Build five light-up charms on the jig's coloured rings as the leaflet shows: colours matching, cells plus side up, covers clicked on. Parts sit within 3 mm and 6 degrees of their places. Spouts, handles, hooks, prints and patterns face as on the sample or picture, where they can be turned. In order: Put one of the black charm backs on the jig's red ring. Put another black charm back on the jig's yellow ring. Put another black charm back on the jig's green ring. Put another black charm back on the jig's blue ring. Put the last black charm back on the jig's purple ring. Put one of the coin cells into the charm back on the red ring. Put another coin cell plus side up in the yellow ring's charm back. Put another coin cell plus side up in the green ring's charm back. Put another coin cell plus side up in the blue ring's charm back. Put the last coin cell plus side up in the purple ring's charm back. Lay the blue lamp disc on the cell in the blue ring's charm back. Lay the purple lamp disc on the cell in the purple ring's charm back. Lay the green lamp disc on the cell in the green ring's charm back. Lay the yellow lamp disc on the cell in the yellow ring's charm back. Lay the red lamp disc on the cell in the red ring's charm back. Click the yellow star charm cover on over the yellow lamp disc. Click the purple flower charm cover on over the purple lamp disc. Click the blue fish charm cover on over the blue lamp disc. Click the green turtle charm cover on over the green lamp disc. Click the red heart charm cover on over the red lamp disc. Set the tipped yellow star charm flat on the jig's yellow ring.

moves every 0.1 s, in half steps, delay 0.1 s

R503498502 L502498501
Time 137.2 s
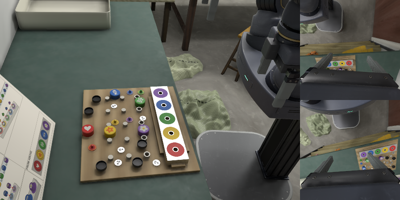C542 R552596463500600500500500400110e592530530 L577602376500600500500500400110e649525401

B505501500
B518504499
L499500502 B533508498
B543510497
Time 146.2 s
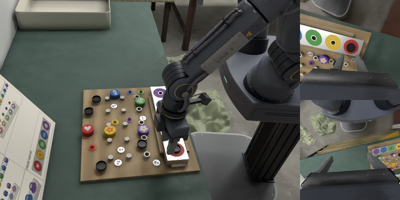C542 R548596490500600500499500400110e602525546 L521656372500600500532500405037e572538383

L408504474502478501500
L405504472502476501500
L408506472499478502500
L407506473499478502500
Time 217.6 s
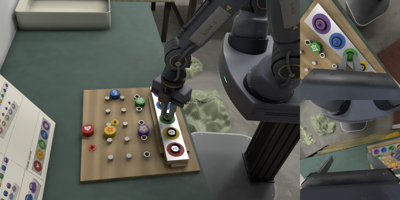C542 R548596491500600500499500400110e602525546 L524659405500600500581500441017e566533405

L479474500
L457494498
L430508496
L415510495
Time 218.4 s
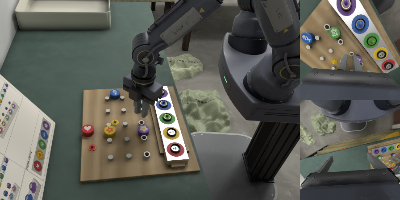C542 R548596491500600500499500400110e602525546 L501657403501600500581500441017e555541406

L425508493
L445506496
L470504499
L490500501
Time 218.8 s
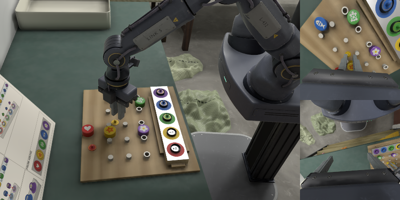C542 R548596491500600500499500400110e602525546 L484659402501600500581500441017e545551407

hold
hold
L503518499499504502500
L504534498499508502500
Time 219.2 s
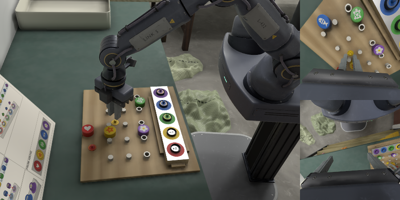C542 R548596491500600500499500400110e602525546 L483659403500600500581500441017e544552407

L504532498500506500500
L503518499
L501506503
L502502501
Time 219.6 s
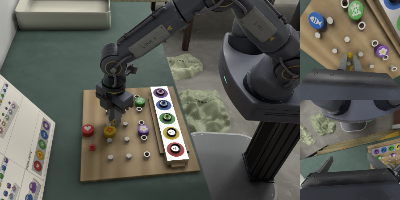C542 R548596491500600500499500400110e602525546 L483665402500600500578500438017e542555407

hold
L502498501500502500490
L502498501
hold
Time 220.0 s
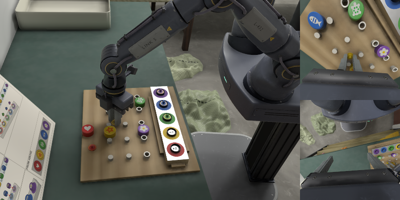C542 R548596491500600500499500400110e602525546 L483666402500600500578500437017e542555407

hold
hold
hold
L502496501
L502480501
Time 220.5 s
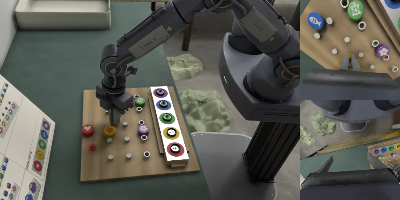C542 R548596491500600500499500400110e602525546 L483666402500600500578500437008e542555407

L505464499
L525458494
L549464487500498500500
L575478479
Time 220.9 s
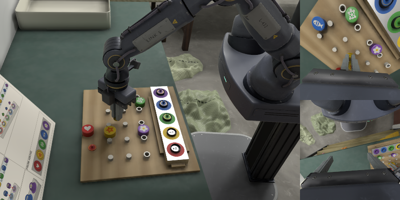C542 R548596491500600500499500400110e602525546 L486659401500600500578500437008e545551406

L592492473
L600496471
L603494470500498500500
L606488469
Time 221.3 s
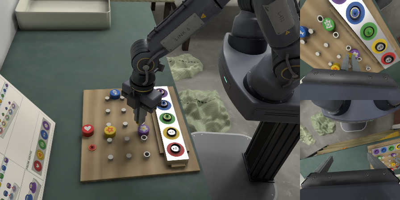C542 R548596491500600500499500400110e602525546 L505657396500600500578500438008e556541402

L602486472
L586486476
L564490482
L534494490
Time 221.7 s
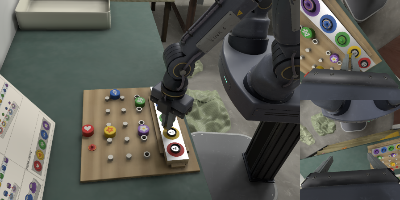C542 R548596491500600500499500400110e602525546 L525655390499600500579501439008e570533397

hold
hold
hold
L502510501
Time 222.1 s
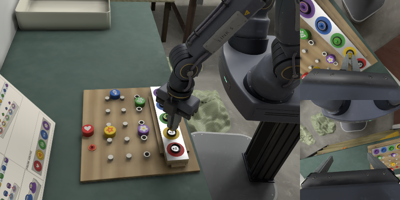C542 R548596491500600500499500400110e602525546 L527654389500600500579500439008e572532397

L502520501
L502522501
L502516501
hold
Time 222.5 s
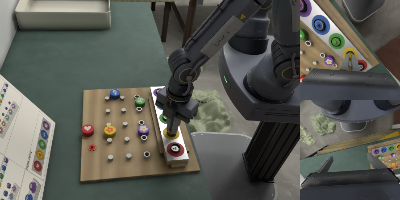C542 R548596491500600500499500400110e602525546 L527658389500600500579500439008e570533397

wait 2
L502500501500498500509
hold
L502500501500500500500
hold
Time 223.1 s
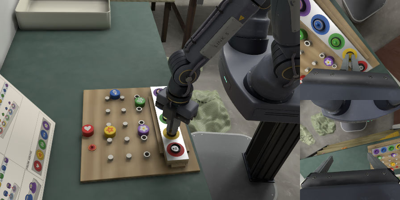C542 R548596491500600500499500400110e602525546 L527659389500600500579500439008e569534397

hold
hold
L503486499
L503468499
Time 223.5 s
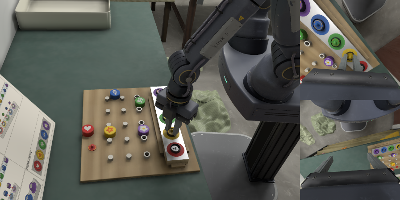C542 R548596491500600500499500400110e602525546 L527659389500600500579500439017e568534397

L488466497
L465484493
L436502486
L412508481500498500500
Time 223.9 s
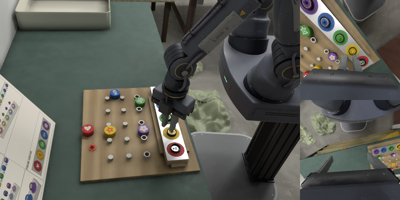C542 R548596491500600500499500400110e602525546 L522654388500600500579500439017e571533397

L397508477
L395510478
L396510476499498502500
L396508476
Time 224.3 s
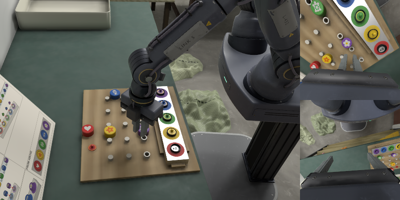C542 R548596491500600500499500400110e602525546 L501656383500600500580500440017e557542397

L391508476
L391508476
L405508480499498502500
L422506482
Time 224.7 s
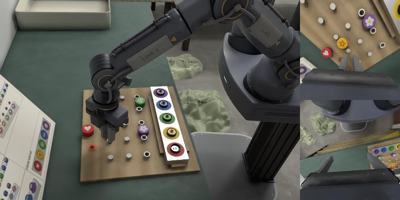C542 R548596491500600500499500400110e602525546 L478659378500600500580500440017e544556396

L451502488
L479498497
hold
hold
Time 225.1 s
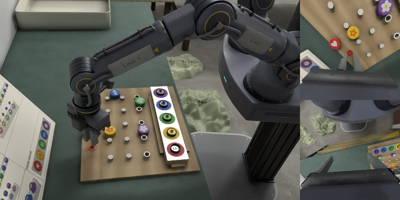C542 R548596491500600500499500400110e602525546 L469659376500600500581500441017e537567396

hold
L502516501
L502534501
L503534499
L500518500
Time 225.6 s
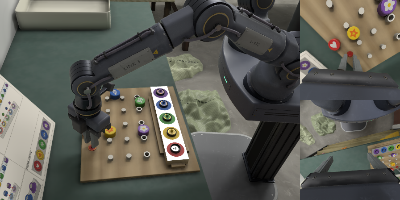C542 R548596491500600500499500400110e602525546 L469663376500600499581500441017e536569396

hold
L502500501
hold
L502498501500500500490
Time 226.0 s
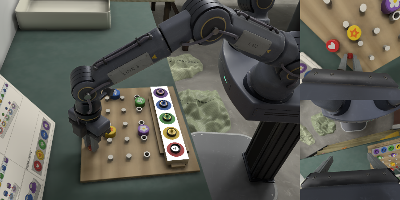C542 R548596491500600500499500400110e602525546 L469666376500600499581500441017e536570396

hold
hold
hold
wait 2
L502488501
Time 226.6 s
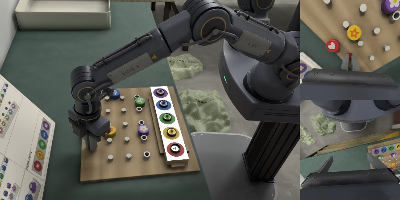C542 R548596491500600500499500400110e602525546 L469666376500600500581500441008e536570396

L502470501
L516458500500502500500
L540460498500508500500
L570470499500512500500
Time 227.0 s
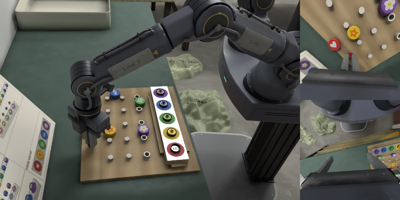C542 R548596491500600500499500400110e602525546 L470661376500600500581500441008e537567396

L594484497500518500500
L609496496500520500500
L613498496501520498500
L613496496501520498500
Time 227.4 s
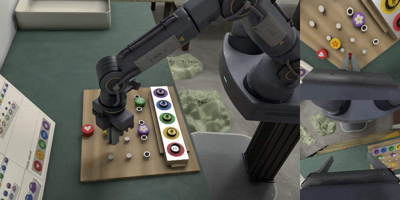C542 R548596491500600500499500400110e602525546 L487657376499600500573500432008e548552394

L615492497501522498500
L613490496500520500500
L613488496500520500500
L603488498501518498500
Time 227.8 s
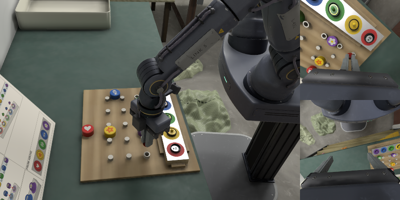C542 R548596491500600500499500400110e602525546 L511656375499600500562500421008e563540390

L582490499499514497500
L551494500498510499500
L523496500
hold
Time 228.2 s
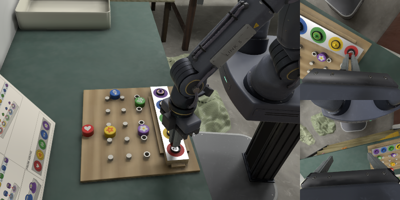C542 R548596491500600500499500400110e602525546 L528654374499600500552500415008e575534388

L502498501501500498500
hold
hold
L502510501
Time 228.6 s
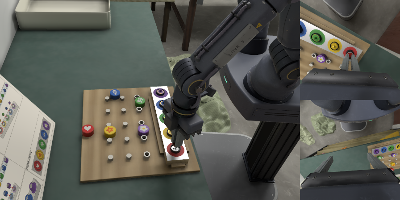C542 R548596491500600500499500400110e602525546 L529654374500600500552500415008e575534388

L502520501
L502522501
L500514500
L502508501
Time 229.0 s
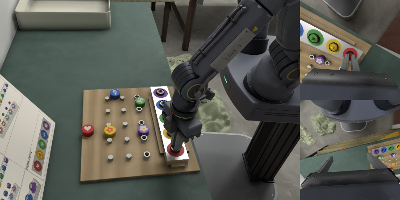C542 R548596491500600500499500400110e602525546 L529658374500600500552500415008e573535388

hold
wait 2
L502498501500500500509
hold
hold
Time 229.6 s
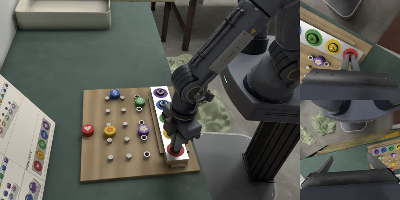C542 R548596491500600500499500400110e602525546 L529659374500600500552500415008e572536387

hold
hold
hold
L502490501
L502470501
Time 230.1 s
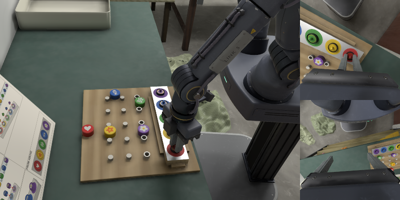C542 R548596491500600500499500400110e602525546 L529659374500600500552500415017e572536387

L491464504499496502528
L473480510499490502500
L449500519500482500500
L429508526501474498500
